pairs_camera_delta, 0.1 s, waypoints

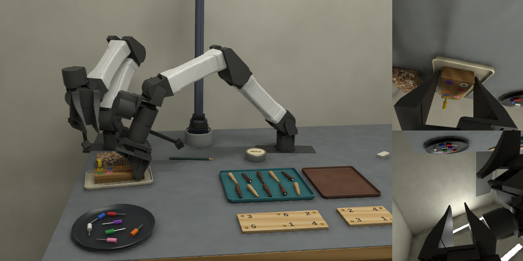R -282 0 1087, 49 31 -81, 87 -7 49, 30. L -169 120 1186, -40 89 22, 21 32 -92, 75. Camera 517, -1 -95 -33

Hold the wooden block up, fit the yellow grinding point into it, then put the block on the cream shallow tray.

R: position x=+0 y=+1 z=+0 rotation rx=+0.1 ry=+0.1 rz=+0.0 | L: position x=+0 y=+1 z=-1
